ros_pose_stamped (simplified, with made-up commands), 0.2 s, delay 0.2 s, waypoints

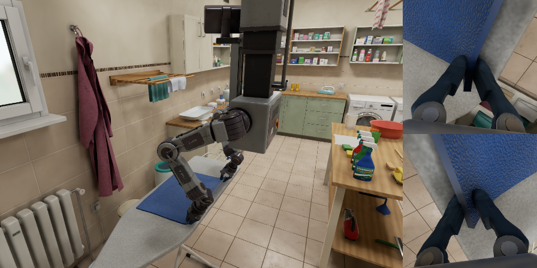R 214 -170 904, 47 -1 -88, 88 -1 47, 5. L 220 244 903, 47 -1 -88, -88 2 -47, 3. Base. Camera -227 1008 1664, 42 -84 -35, -89 -45 -1
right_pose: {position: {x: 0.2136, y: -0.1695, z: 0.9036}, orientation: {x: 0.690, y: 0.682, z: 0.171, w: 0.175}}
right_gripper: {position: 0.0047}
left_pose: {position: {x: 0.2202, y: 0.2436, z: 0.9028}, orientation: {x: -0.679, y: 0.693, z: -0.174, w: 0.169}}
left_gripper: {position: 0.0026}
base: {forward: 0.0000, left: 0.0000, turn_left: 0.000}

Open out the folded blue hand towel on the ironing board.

right_pose: {position: {x: 0.2099, y: -0.1703, z: 0.9006}, orientation: {x: 0.692, y: 0.682, z: 0.167, w: 0.170}}
right_gripper: {position: 0.0284}
left_pose: {position: {x: 0.2168, y: 0.2462, z: 0.9008}, orientation: {x: -0.681, y: 0.692, z: -0.170, w: 0.166}}
left_gripper: {position: 0.0285}
base: {forward: -0.0003, left: 0.0005, turn_left: 0.000}
